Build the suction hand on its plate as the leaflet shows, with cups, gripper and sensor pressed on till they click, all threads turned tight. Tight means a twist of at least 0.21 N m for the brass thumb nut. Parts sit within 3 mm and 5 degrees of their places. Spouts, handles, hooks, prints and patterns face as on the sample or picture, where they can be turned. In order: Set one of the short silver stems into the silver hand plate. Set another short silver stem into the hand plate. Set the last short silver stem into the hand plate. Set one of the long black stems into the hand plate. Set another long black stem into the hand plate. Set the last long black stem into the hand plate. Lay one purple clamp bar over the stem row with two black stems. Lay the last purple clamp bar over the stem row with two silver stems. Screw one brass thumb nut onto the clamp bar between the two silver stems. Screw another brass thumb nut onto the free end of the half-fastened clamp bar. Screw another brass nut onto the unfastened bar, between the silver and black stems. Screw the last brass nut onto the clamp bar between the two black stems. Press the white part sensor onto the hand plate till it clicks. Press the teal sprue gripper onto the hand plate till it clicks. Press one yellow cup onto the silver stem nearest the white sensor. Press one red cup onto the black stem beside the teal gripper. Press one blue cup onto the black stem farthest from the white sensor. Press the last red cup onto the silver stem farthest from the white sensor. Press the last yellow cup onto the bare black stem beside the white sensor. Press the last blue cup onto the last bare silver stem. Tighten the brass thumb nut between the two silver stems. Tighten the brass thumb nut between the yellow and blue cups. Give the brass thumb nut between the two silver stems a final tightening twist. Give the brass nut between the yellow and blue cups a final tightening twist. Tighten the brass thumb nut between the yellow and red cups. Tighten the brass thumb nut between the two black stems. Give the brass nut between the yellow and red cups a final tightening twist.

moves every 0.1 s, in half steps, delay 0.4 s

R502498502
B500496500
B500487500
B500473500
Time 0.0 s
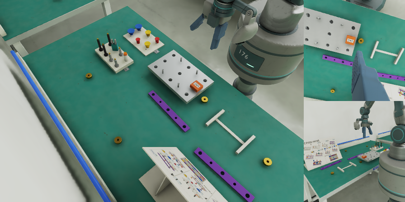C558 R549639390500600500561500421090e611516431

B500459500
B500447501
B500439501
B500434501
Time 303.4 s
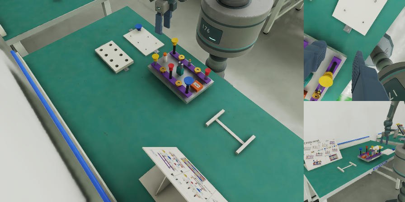C558 R509675464501600499560500580052e549525478

R438536590502504502500
R438538588
R440538584502504502500
R448534572
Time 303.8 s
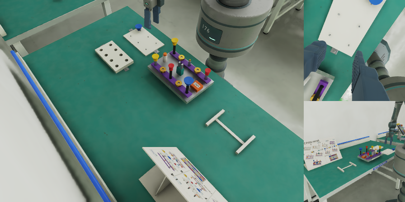C558 R496681482500600499562501578052e536531487

R458530561
R472522541502502502500
R483516525
R494508511
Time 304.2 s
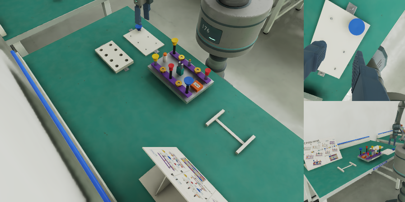C558 R483689500501600499564500577052e526539498

hold
hold
hold
hold
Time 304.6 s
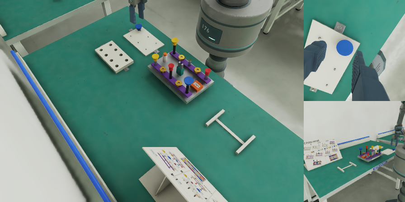C558 R476694509500600499565500576052e520545503

hold
R502496498
hold
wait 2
R504508497
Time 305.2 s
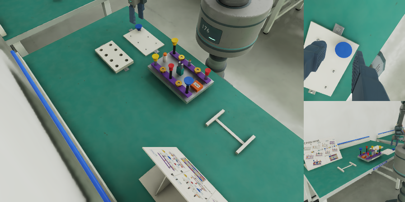C558 R476695510500600500565500576052e520546504

R506520497
R507534495
R505542493
R505538493
R501528496
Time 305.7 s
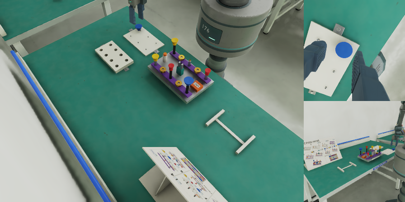C558 R476696510500600500565500576052e519546503

R502518498
R500514498
R502508498
hold
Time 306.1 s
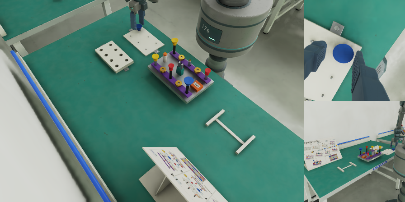C558 R476704509500600500565500576052e515551503

hold
R504496499500500500460
R502496500500500500460
R502498500500500500460
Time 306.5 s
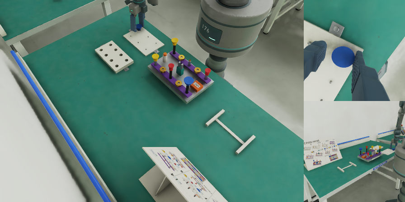C558 R476707508500600500565500576052e513554503

R502498500500500500461
hold
hold
R502486500
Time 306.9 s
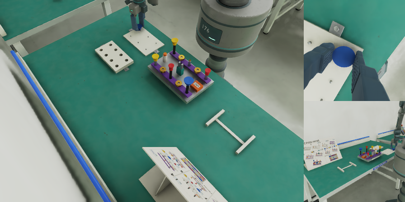C558 R476707508500600500565500576038e513554503

R504472499500502500500
R509450493500504500500
R516436484500508500500
R529424463500516500500
R544422445498524500500
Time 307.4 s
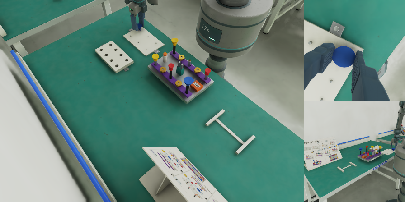C558 R476706508500600500565500576038e513554503

R556426429498528500500
R563436422498528500500
R566446415500526498500
R568450413500524498500
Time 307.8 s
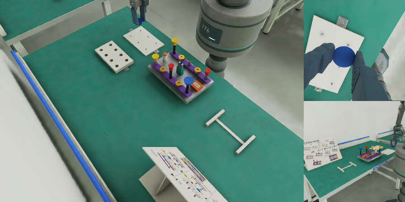C558 R480693503500600500571500570038e520544500

R570456411498524498500
R572460411498524498500
R571464409498522498500
R571466409498522498500
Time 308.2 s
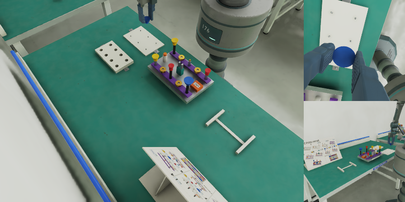C558 R492681487499600501583500556038e534532491

R571468407498522498500
R573472406498522498500
R573476406498522498500
R573478406498524498500
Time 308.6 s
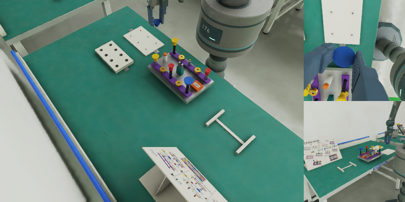C558 R505673469499600501591500541038e547525482

R573480404496524499500
R573486404496526499500
R573492404498528498500
R571498407498530498500
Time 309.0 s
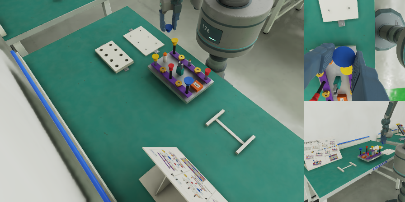C558 R519668451499600501596500526038e559521474

R563508418498530498500
R551516436498528498500
R532522459498518498500
R517522479498510498500
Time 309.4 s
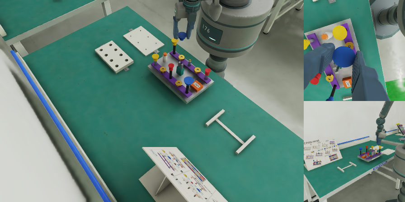C558 R533665432499600501600501508038e568519468

R505514493
hold
hold
hold
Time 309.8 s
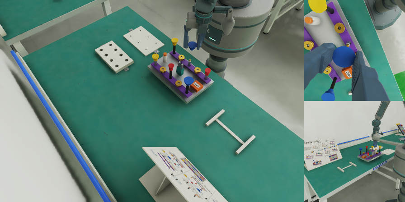C558 R542669420499600501600501492038e570522459

hold
hold
R499498504
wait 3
R500510502
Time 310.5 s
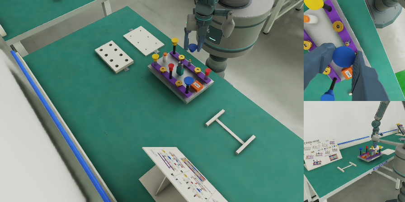C558 R542670419500600500600500490038e569523457

R500524502
R498542500
R498554500
R500550500
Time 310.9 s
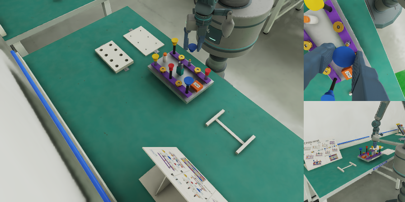C558 R542670420500600500600500490038e569523458

R500536502
R500522502
R501516504
hold
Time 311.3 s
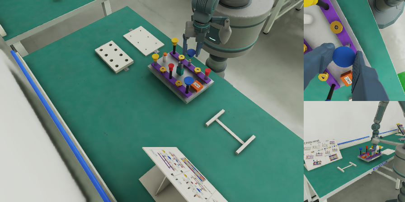C558 R542680419500600500600500490038e564527451

hold
hold
hold
R500504502
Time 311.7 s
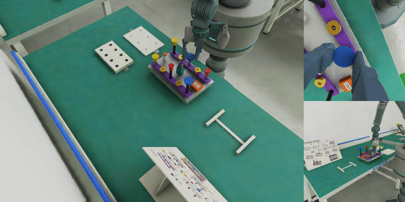C558 R541685419500600500600500491038e561531446

R500508502
R500514502
R500520502
R500524502
R500528502
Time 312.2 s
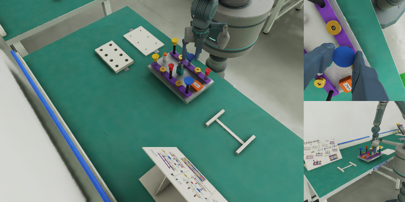C558 R541685419499600500600501490038e561531446

R500530502
hold
hold
R501520504
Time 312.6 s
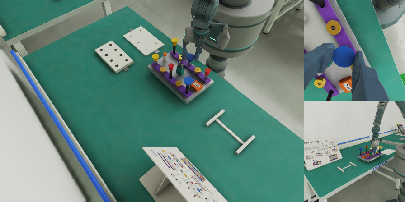C558 R542685419499600500600501490038e560531445

R501512504
R503502504
R503494504
hold
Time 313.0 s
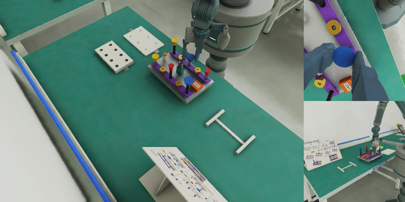C558 R541685419498600500600502491038e561531445

hold
hold
R503496504500500500511
hold
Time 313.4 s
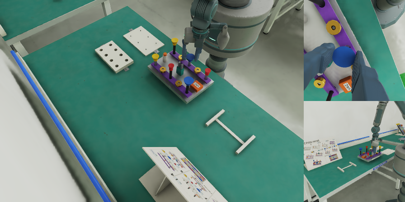C558 R541685419500600500600500491038e561531446

R505498503
R504498501
hold
hold
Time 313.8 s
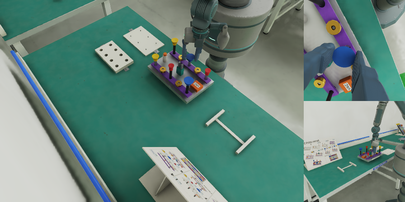C558 R542685419500600500600500491041e561531446

hold
R500488502
R500476502
R502466502
R502464502500496500500
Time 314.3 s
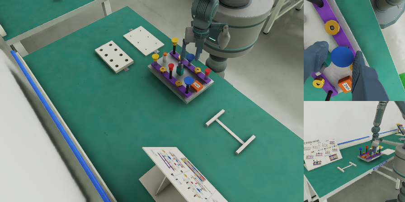C558 R542685419500600500600500491049e561531446

R504472497500490500500
R505482495500482498490
R511490490500474498500
R514494488500468498500
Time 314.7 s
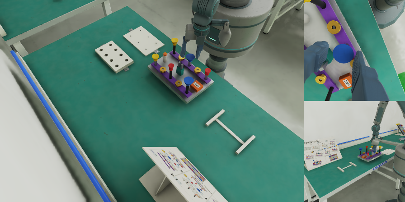C558 R542681419500600500600500491049e563529449

R520500485500464498500
R522506483499464496500
R521512481501464496500
R518514483502464498500
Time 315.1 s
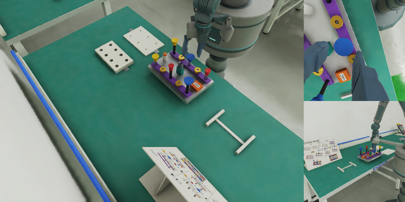C558 R544677418501600500600499505043e565526451

R514514488502468498500
R511512492500472498500
R508510497500480498500
R504508499500488500500
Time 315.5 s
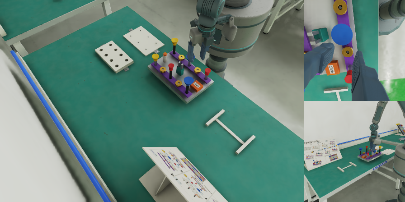C558 R547679414503600501595497530039e566528448

R502504502
hold
hold
hold
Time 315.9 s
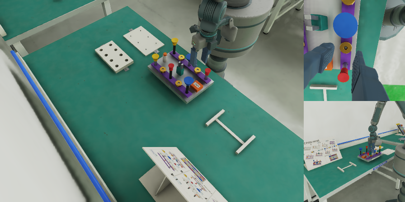C558 R549682412504600502589496546039e566530444

R500506502
R500518500
R498534500
R498546502
R498546502
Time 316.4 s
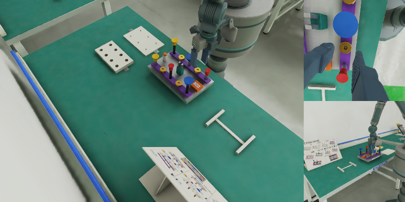C558 R550683412503600502588496547039e566531443

R498538502
R498524500
R496514501
R498504500
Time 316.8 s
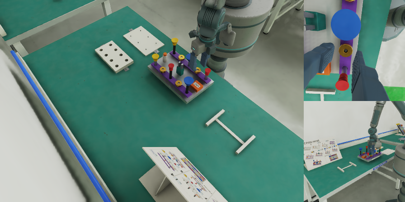C558 R549689412504600502588496547039e563535438

R500500502500500500484
R500498502
hold
R501498504500504498500
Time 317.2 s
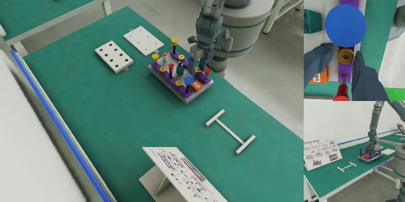C558 R549695411504600502588496547039e560539433

R503498504500508500500
R503498504500510500500
R503498504500510500490
hold
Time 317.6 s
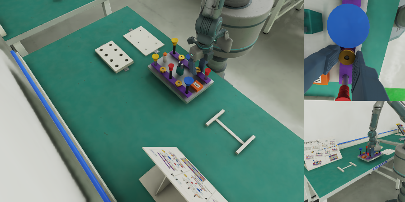C558 R548696411504600502588496547028e560540433

hold
R503498504498510500500
R503498504498518500500
R502498502500524500500
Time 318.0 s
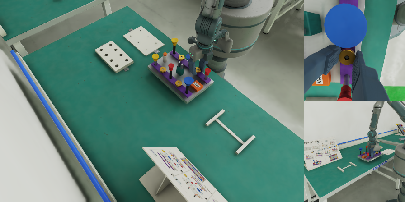C558 R548696411504600502591496542027e560540433

R502498502500524500500
R502498502500524500500
R502498502500522500500
R503498504500516500500
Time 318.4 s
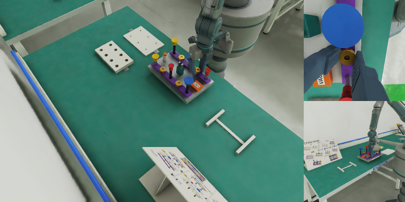C558 R548696410504600502593496536027e560540433

R503498504
hold
hold
R503498504500506500500
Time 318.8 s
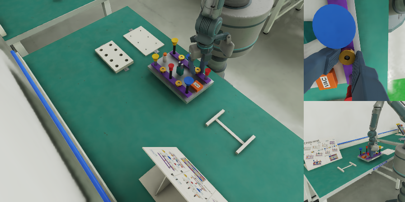C558 R549696410504600501597496522027e560540433

R503498504500510500500
R503498504500512500500
R503498504500510500500
hold
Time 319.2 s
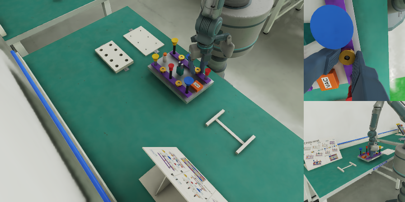C558 R549696410504600501598496519027e560540433

hold
R505498503500504498510
R505496505500498498508
R505496509500472500500
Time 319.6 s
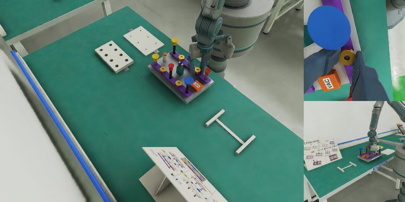C558 R549696410504600501599496514027e560540433

R502496512500442500500
R498498512500424500500
R494498513500420500500
R494498511500420500500
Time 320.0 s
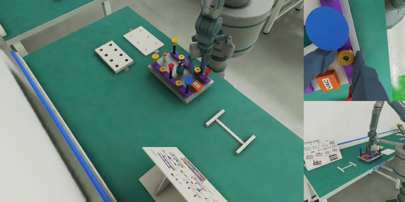C558 R549695410505600501599495516035e560540433

R494498511500424502500
R495498507500450502500
R499498504500480500487
R498498500
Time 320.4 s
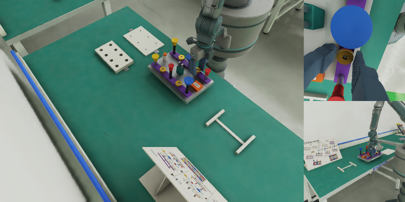C558 R549695412504600503577496563035e560539434

R498500498
R498498498500506500500
R502498502500508500500
R503498504500510500500
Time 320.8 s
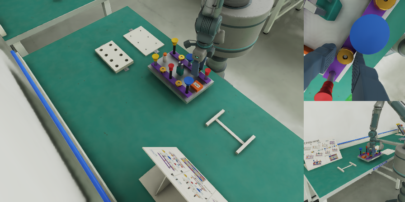C558 R548695413503600503556496583035e560539434

R503498504500510500500
R503498504500508500490
hold
R503498504
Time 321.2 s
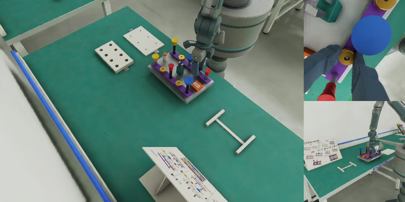C558 R547696412503600503559496581028e559540433

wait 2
R503498504500512500500
R504498501500522500500
R504498501500528500500
R504498501500528500500
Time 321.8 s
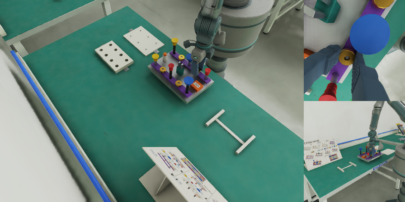C558 R547696412503600503561496579027e560540433

R504498501500530500500
R500498502500494500500
hold
hold
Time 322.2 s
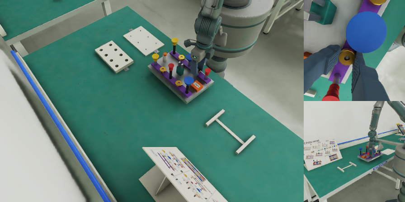C558 R548696412503600503569496572027e560540433

hold
hold
R500498502500504500500
R502498502500510500500
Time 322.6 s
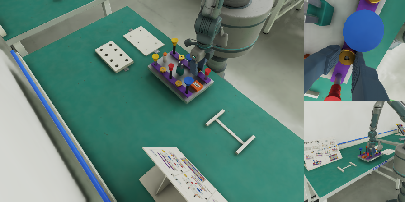C558 R548696412503600503571496571027e560540433

R502498502500514500500
R502498502500516500500
hold
R502498502500508500500
hold
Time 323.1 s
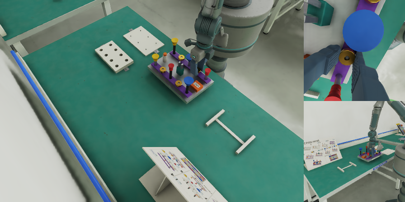C558 R548696412503600503572496569027e560540433

hold
R500498502500504500512
hold
R503498504
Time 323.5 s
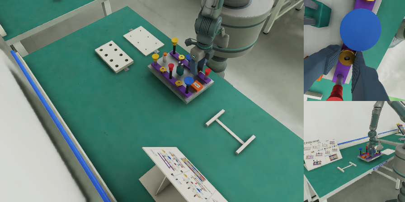C558 R548696412503600503575496565027e560540433

hold
hold
hold
R503498504
hold
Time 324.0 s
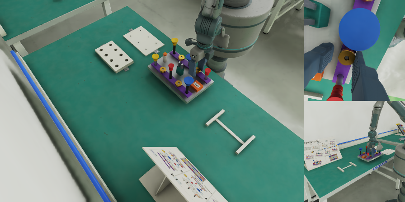C558 R548696412503600503576496564039e560540433

hold
hold
R500486502
R500474502
R501454504
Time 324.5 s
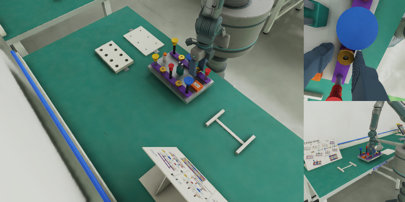C558 R548696412503600503577496564039e560540433

R497438507
R490424516
R482422527498502500500
R471436539
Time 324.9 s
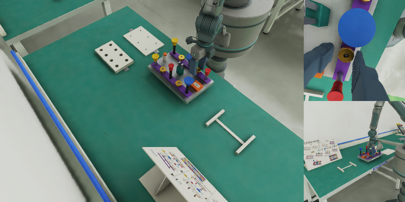C558 R548693412503600503577496564039e561538435

R463458550
R452486562500502502500
R445506569
R451524564501502504500
